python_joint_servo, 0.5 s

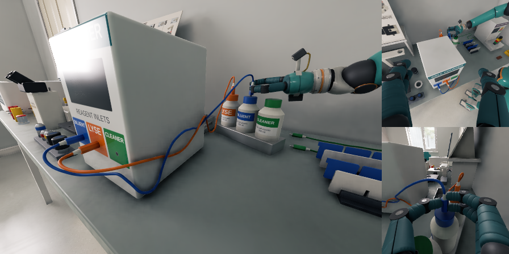R joints 106 73 -110 84 44 43 132, 640 -154 170, 42 90 -13, 91 -41 6, 5, tips 0 -13 128, 12 8 130, -12 10 130. L joints 15 94 57 119 -51 75 -97, 381 260 415, 46 -67 -58, -82 -57 0, 126, tips 0 75 145, 12 -74 147, -12 -74 147. Torso joints 409. Base. Camera 192 5 199, 94 5 -33, 5 -100 0
right.servo_j([1.847, 1.268, -1.918, 1.472, 0.773, 0.744, 2.311])
right.gripper.move(0.005)
right.move_thumb(0.000, -0.013, 0.128)
right.move_index(0.012, 0.008, 0.130)
right.move_middle(-0.012, 0.010, 0.130)
left.servo_j([0.269, 1.637, 0.991, 2.084, -0.898, 1.307, -1.693])
left.gripper.move(0.126)
left.move_thumb(0.000, 0.075, 0.145)
left.move_index(0.012, -0.074, 0.147)
left.move_middle(-0.012, -0.074, 0.147)
torso.move(0.409)
base.move(0.000, 0.000, 0.000)

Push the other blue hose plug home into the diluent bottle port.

right.servo_j([1.814, 1.250, -1.914, 1.453, 0.777, 0.753, 2.293])
right.gripper.move(0.000)
right.move_thumb(0.000, 0.011, 0.110)
right.move_index(0.012, -0.013, 0.116)
right.move_middle(-0.012, -0.013, 0.115)
left.servo_j([0.270, 1.642, 0.990, 2.080, -0.896, 1.306, -1.695])
